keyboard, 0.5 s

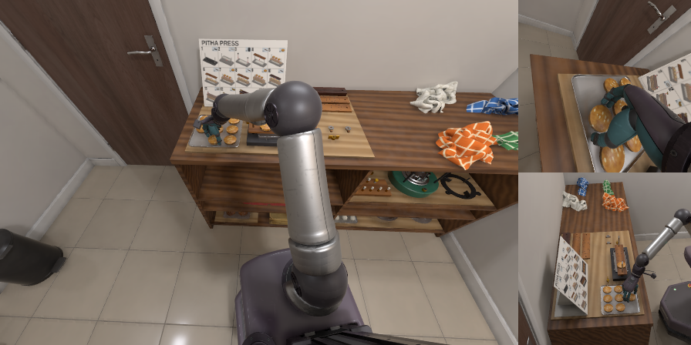R -198 567 624, 0 100 0, -68 0 74, 62, tips 15 8 124, 24 85 126, 7 85 125, -10 40 66, -21 39 59. Base. Camera 599, 0 80 61, 100 0 0

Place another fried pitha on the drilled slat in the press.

> f1 x15 thumb 0 8 0 index 0 -8 0 middle 0 -8 0 ring 0 1 0 little 0 0 1
